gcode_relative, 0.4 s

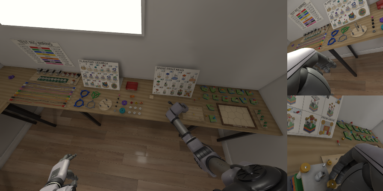R 405 -487 106, -1 0 -100, 11 -99 0, 17, tips 15 32 124, 22 64 125, 5 63 125, -12 43 56, -28 40 51. L 369 320 271, 0 0 -100, -100 0 0, 96, tips 15 12 123, 26 -105 124, 5 -106 125, -16 -106 122, -40 -102 103. Base. Head -28 58. Camera 221 -32 961, 47 -25 -85, -47 -88 0

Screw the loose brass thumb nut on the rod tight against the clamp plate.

T1 G91 G1 X-1.5 Y0.1 Z-2.8 A0.0 B-0.3 C36.4 S20.3
T1 M100 (thumb) -0.1 -2.4 0.0
T1 M100 (ring) -0.1 -3.4 7.0
T1 M100 (little) 0.7 -1.7 5.3
